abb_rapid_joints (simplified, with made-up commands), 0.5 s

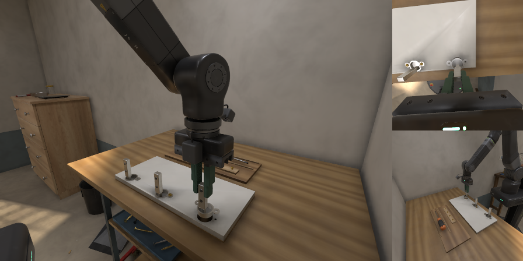R joints 2 34 103 0 43 -15, 466 -78 896, 0 0 -100, 24 -97 0, 16. Torso joints 455. Base. Camera 248 -323 1120, 61 74 -28, 77 -64 -1
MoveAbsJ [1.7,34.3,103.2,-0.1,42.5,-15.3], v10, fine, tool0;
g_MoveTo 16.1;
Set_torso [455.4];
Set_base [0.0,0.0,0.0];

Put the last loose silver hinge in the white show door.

MoveAbsJ [1.7,36.5,104.0,-0.1,39.6,-15.3], v40, fine, tool0;
g_MoveTo 0.1;
Set_base [-0.2,-0.1,0.0];
